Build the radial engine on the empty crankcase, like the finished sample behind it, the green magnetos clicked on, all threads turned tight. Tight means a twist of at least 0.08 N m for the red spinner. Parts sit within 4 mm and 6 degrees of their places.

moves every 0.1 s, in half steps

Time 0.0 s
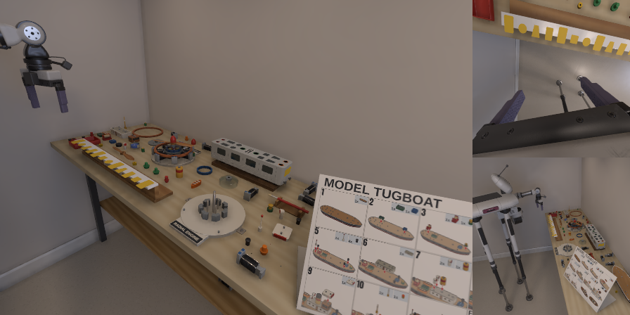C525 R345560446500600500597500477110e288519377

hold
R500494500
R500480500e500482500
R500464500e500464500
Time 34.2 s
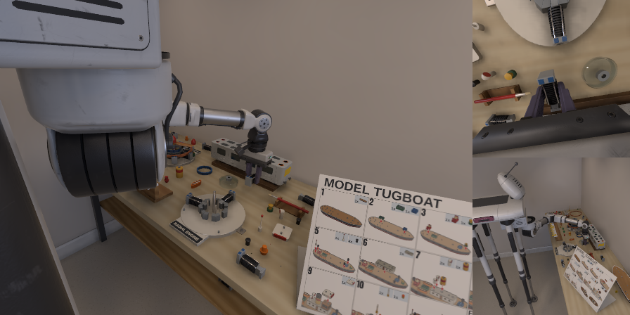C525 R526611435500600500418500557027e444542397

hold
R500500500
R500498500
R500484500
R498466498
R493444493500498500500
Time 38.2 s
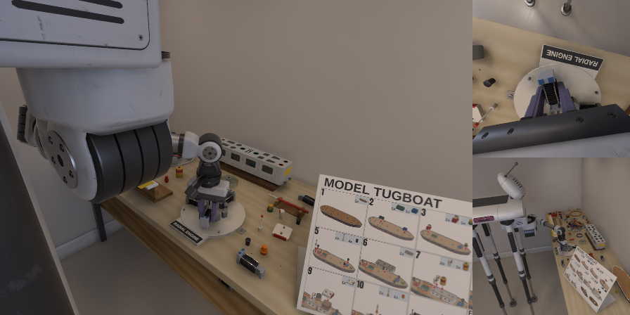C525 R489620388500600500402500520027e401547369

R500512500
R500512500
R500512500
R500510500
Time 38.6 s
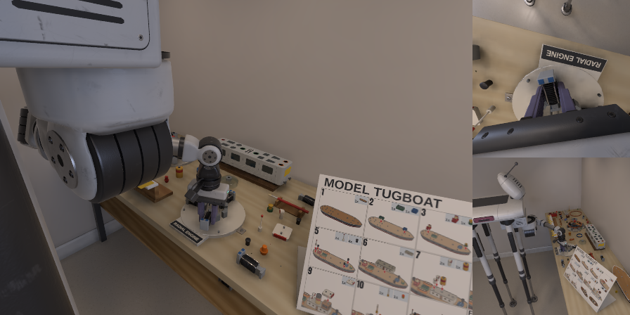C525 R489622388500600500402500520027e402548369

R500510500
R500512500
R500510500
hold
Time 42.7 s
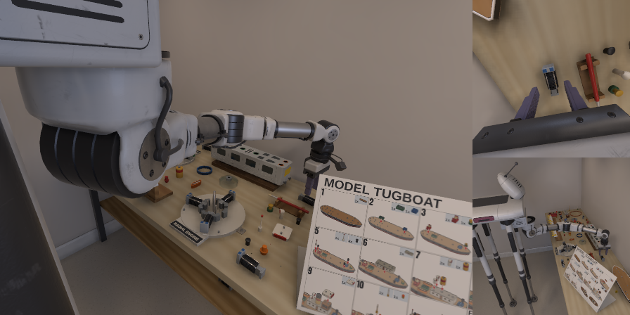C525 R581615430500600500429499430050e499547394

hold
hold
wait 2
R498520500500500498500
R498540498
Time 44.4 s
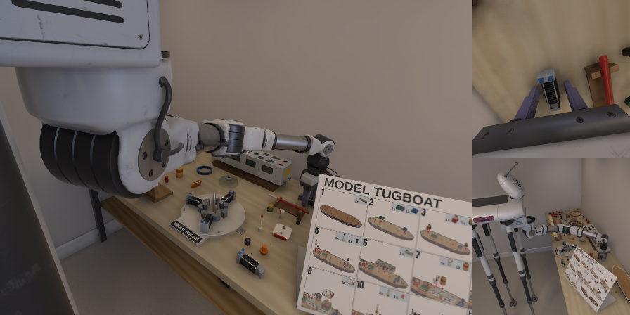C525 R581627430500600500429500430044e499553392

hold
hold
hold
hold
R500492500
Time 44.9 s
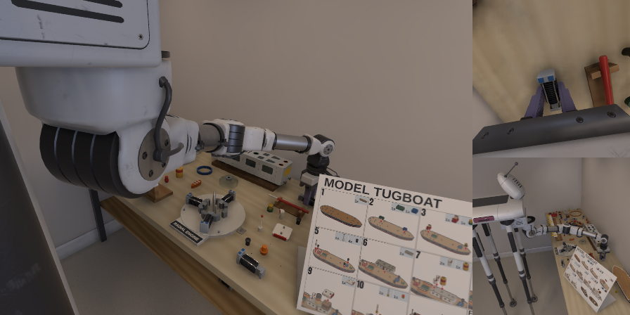C525 R581627430500600500429500430027e499553392

R500476500
R500454500
R500436500
R500434500
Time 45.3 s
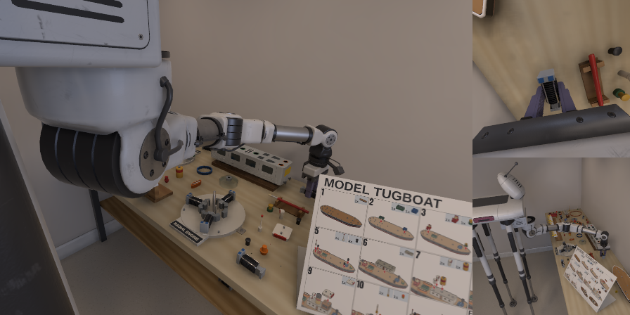C525 R581617430501600500429501430027e498549394

R500448500
R500470500
R500488500
hold
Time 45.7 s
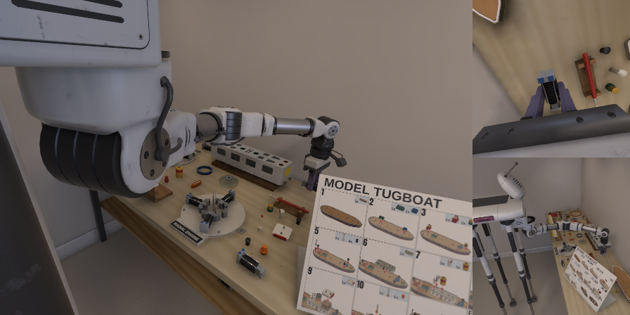C525 R581611430501600500429500430027e497546395

hold
R496486497
R491470495
R468458485e455492515
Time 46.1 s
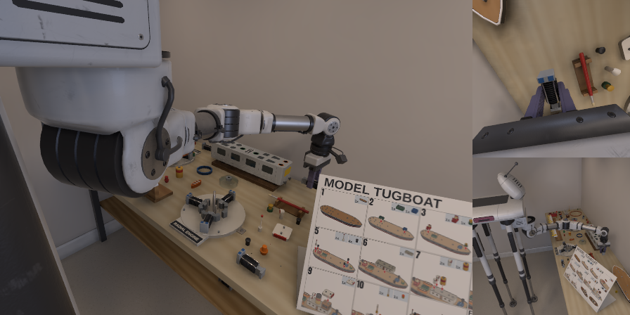C525 R580608430501600500429500430027e496544396

R443460473502502500500e426496521
R421474462e402508520
R406490453498502502500e393512514
R401500449498504502500
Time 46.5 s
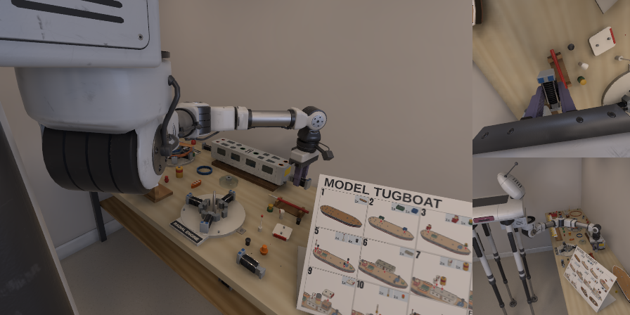C525 R563603421501600501428501431027e477545399

R399500448
R399500448
R398502450498502502500
R399502448498504502500
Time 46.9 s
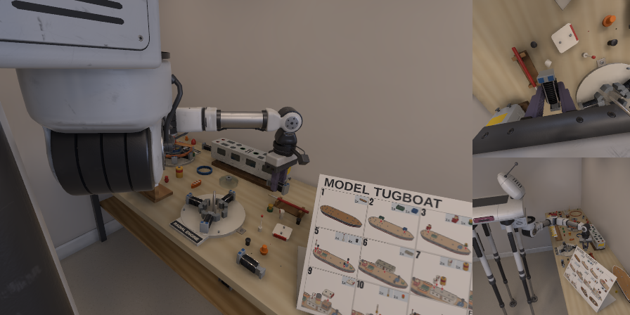C525 R542603410500600501426501432027e454547398

R399502448
R401500449500504500500
R400500451
R399504448498504502500
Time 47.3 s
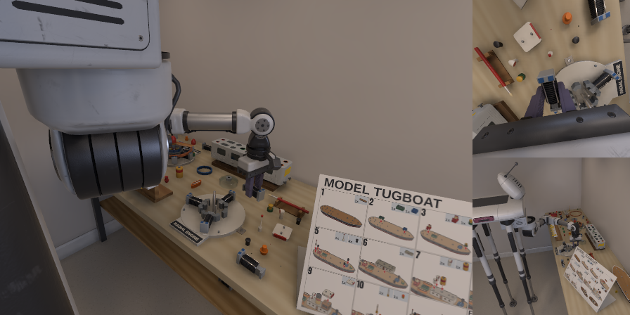C525 R523603400501600501425501434027e432548392

R402508451e405512447
R417528457
R438548468500502500500
R466554483
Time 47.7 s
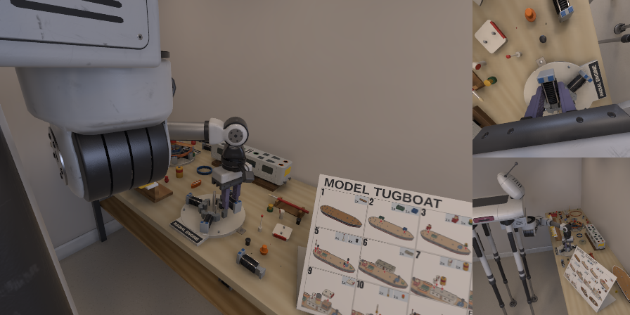C525 R505610391501600500424501435027e415552381

R489548494
R500536500
R500522500
R500510500
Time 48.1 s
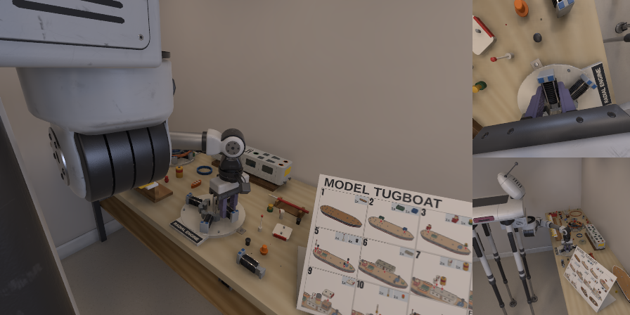C525 R504616390500600500424500436027e414555379

hold
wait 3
R498500502
R495504503
R495506505
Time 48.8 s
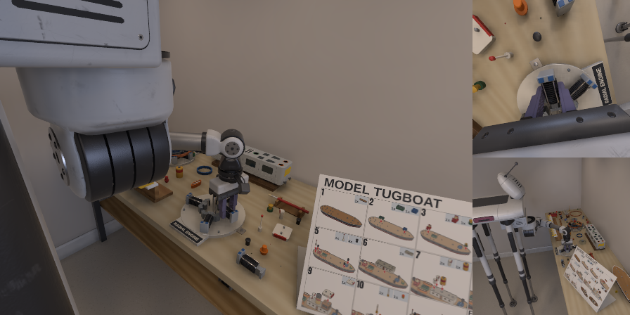C525 R504617391500600500424500436027e414555378

R497508504
R500510502
R500512500
R500512500
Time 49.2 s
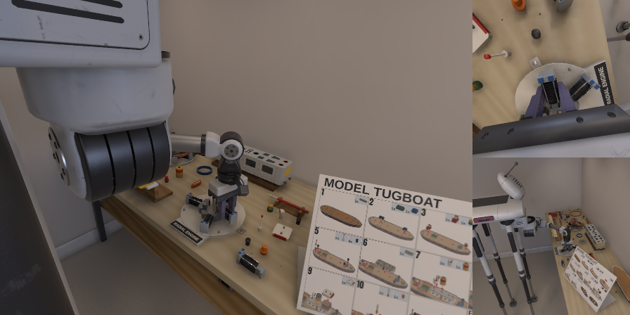C525 R503619391500600500424500435027e414556378

R500512500
R500510500
R500510500
R500512500
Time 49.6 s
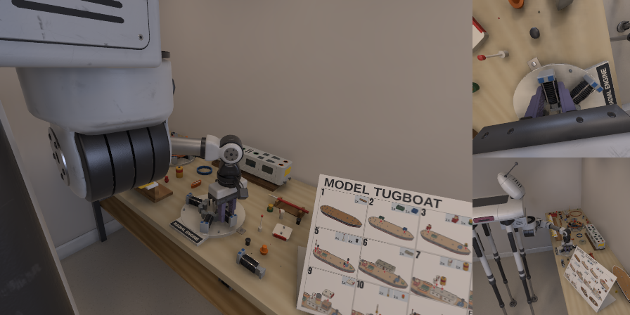C525 R503621391500600500424500436027e414557377

R500512500
R500512500
R500512500
R500510500
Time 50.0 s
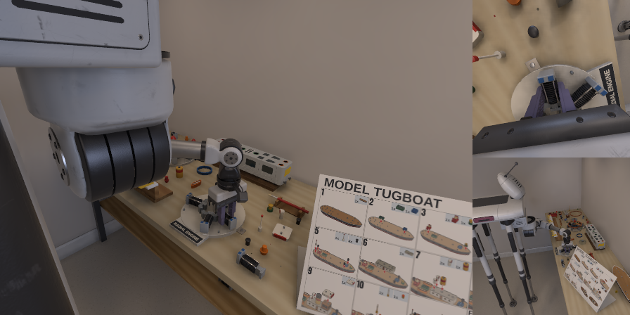C525 R503624391500600500424500436027e414558377

R500506500
hold
hold
R500502500500500500510
R500502500500500500509
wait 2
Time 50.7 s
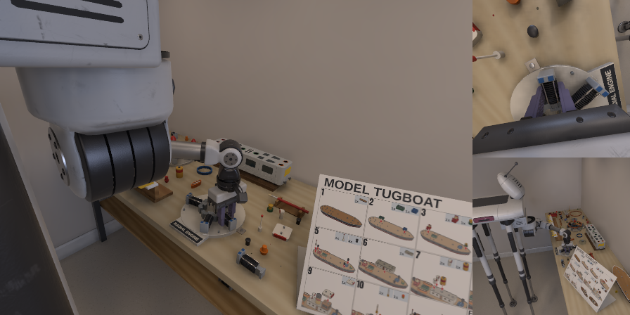C525 R503625391501600500424500436027e414558377

hold
hold
hold
hold
R500494500
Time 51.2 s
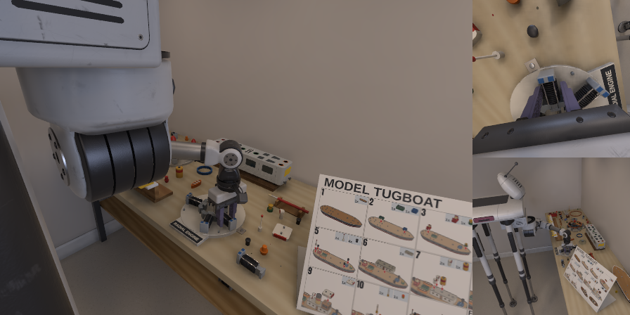C525 R503625391501600500424500435036e414558377

R500480500
R500456500
R500432500
R494418501500508500500
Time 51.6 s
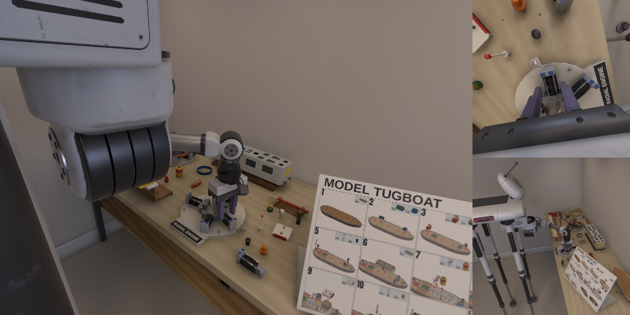C525 R503616392501600500424501435036e413554378

R481414505498522500500e484458500
R468428511494540497503e470464485
R455458515490558497500e461474474
R446484520488570496500
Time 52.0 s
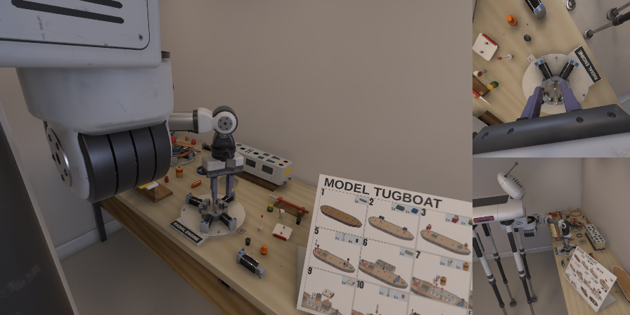C525 R497601394502600496409500459036e408547376

R442498522488574498500
R440500523488574498500
R440500523488576500500
R440500525488576502500
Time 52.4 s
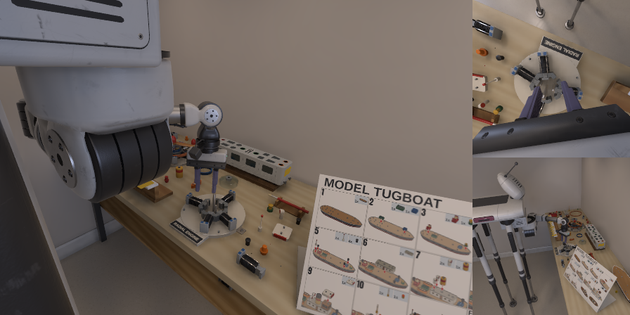C525 R485601398499599487401500512039e402542371

R441500528489576504500e494482497
R441500529489576506500
R441500531491574507500
R447500532491570507500e501448506
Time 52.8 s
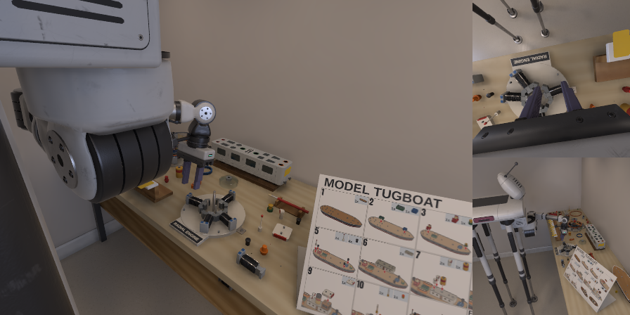C525 R472601404486597482422500562039e401537370

R453502529493560507500e505442509
R466508521495544505500
R484520510499522504500
R497522504
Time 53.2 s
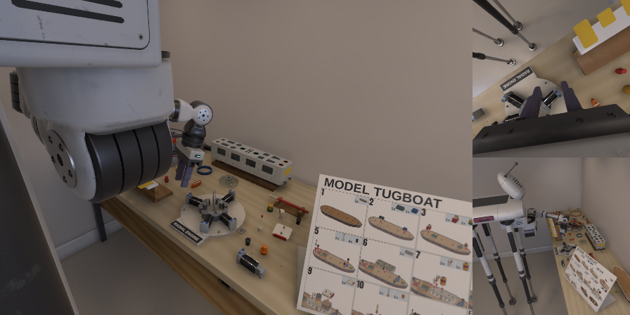C525 R464603409477596485446500584039e401530372

R502514500500500500500
hold
hold
hold
B500501500
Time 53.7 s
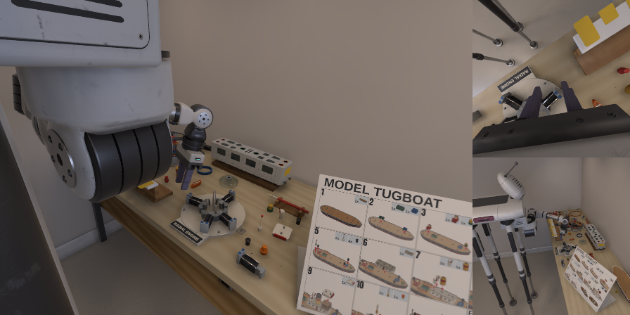C525 R465605409477596485446500584039e402531372

B501503500
B502506500
B502509500
B502512500
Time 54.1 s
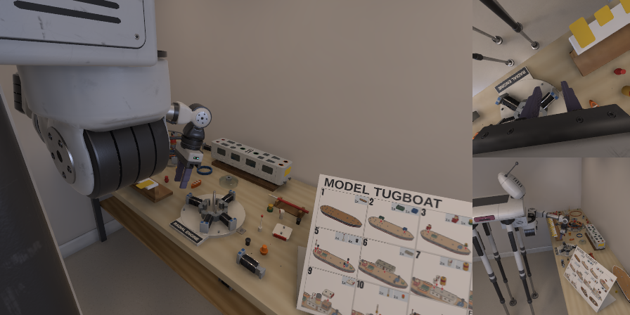C525 R463605411477596485446500584039e400531374

B503515500
B504517500
B505519500
B505522500
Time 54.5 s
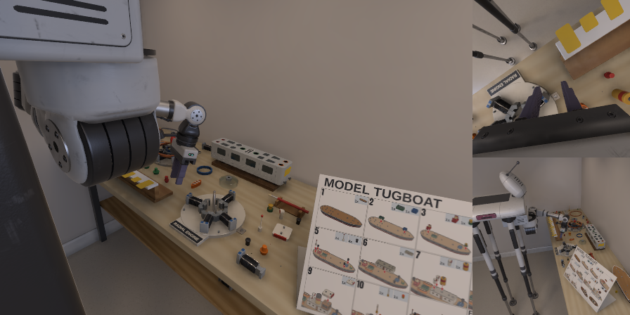C525 R458605417477596485446500584039e396531379

B505524500
R498500500 B506527500
B507529500
B507531500
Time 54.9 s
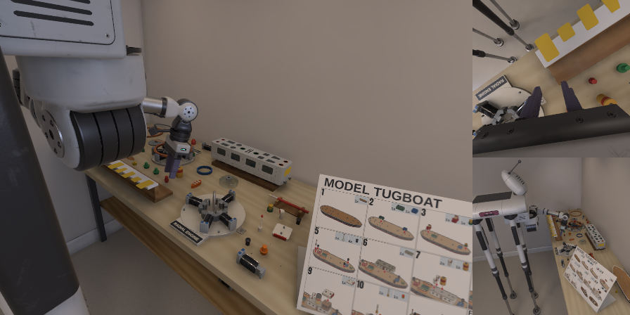C525 R450605426477596485446500584039e388531388

B507532500
B508534500
B508537500
B508539500
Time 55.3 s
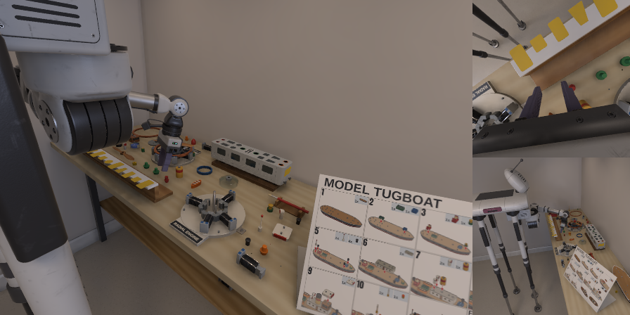C525 R441605436477596485446500584039e378531399

B509540500
B510541500
B510542500
B509543500
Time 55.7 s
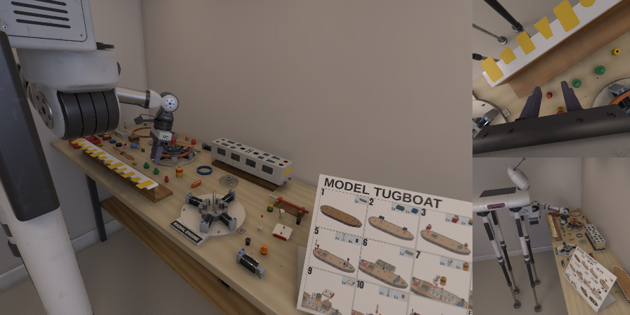C525 R428605452477596485446500584039e367531413

B510544501
B510545501
B510546500
B510547500
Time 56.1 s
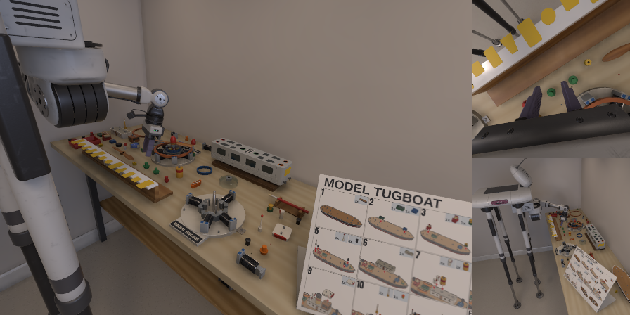C525 R415605467477596485445500584039e354531428

B511547500
B511547500
B511547500
B510547500
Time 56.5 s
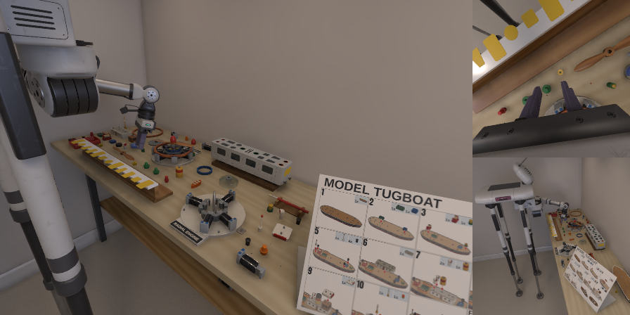C525 R402605483477596485445500584039e340531443

B510546500
B510546500
B511545500
B511545500
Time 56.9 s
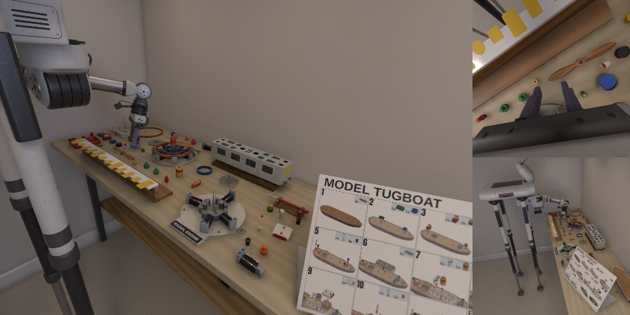C525 R389605498477596485445500584039e327531459

B510544500
B509543500
B509541500
B509540500
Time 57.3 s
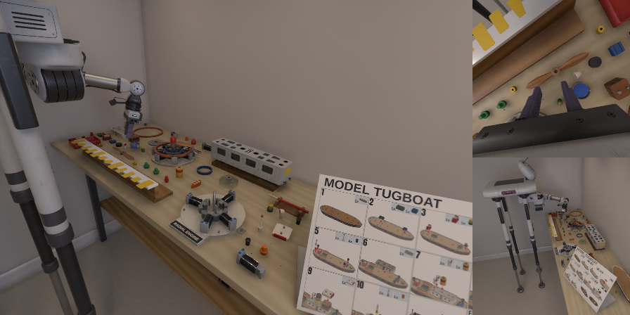C525 R376605512477596485445500584039e315531473

B509538500
B508537500
B508535500
B508534500
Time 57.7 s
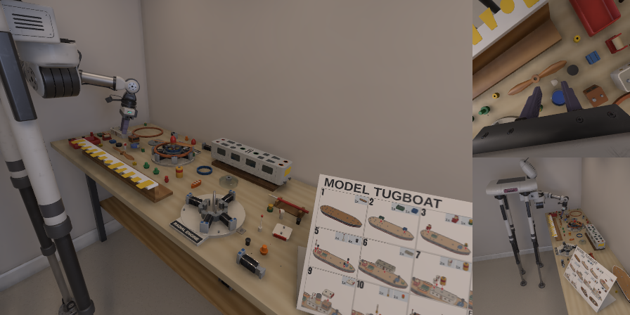C525 R367605523477596485445500584039e305531485

B507532500
B506530500
B506527500
B506525501
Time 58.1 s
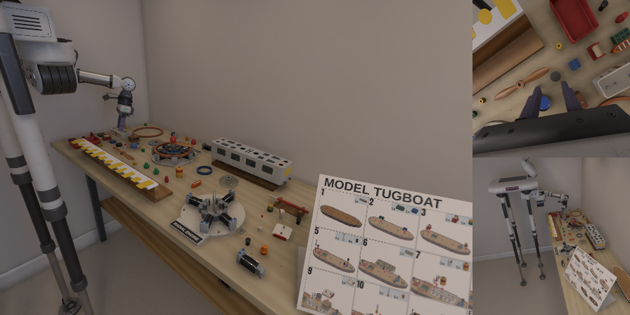C525 R359605533477596485445500584039e296531495

B505522501
B505520500
B504518499
B503515500
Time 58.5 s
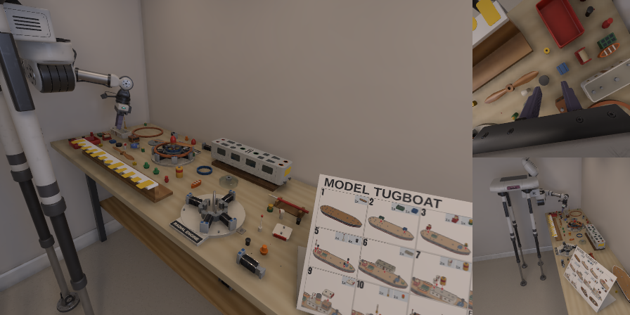C525 R353605540477596485445500584039e290531502

B503512500
B502510500
B502507500
B501504500
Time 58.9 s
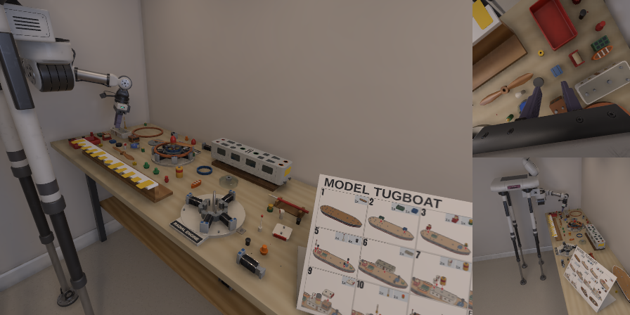C525 R350605543477596485445500584039e287531506

hold
hold
hold
hold
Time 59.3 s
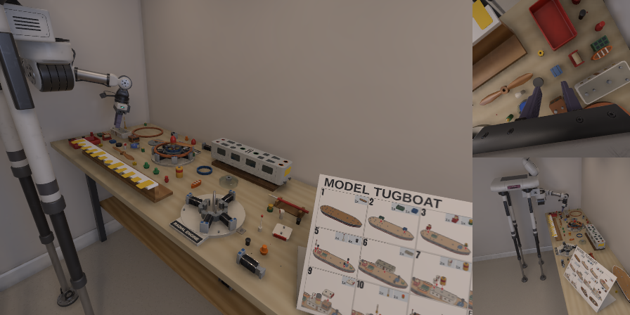C525 R350605543477596485445500584039e287531506

R502500516500510500500
R501500536500522500500
R503500561500538500500
R504500581500552500500
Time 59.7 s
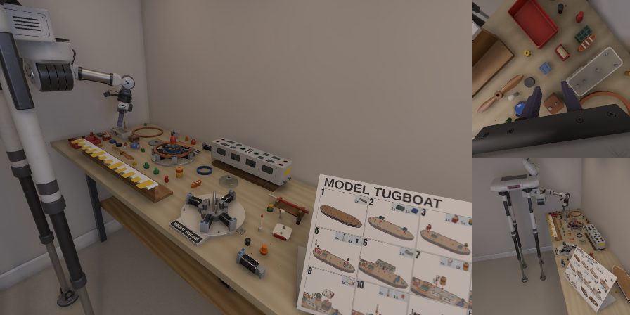C525 R350605553474596489464500593039e290530509

R505500598500562500500
R506500606502566500500
R506500610502568498500
R508500610502570498500
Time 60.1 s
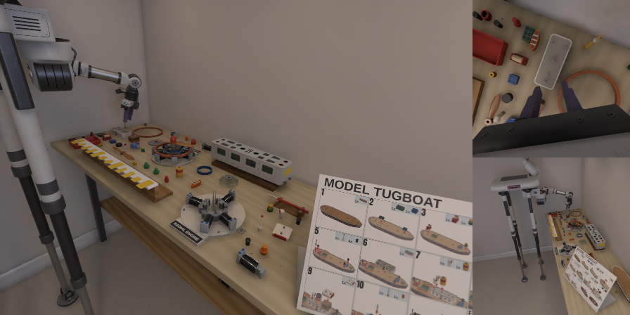C525 R351605575473596502511501599039e298528516

R508500610502570500500
R510500611502570500500
R510500611502570498500
R510500611502570498500
